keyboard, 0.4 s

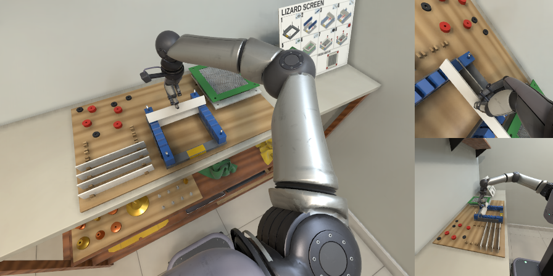R -107 440 438, 22 88 -43, -40 48 78, 0, tips 13 33 104, 19 45 105, 5 45 105, -8 36 47. Base. Head -27 56. Camera 1415, 0 83 56, 100 0 0

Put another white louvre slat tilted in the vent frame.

> d2 f12 s5 q1
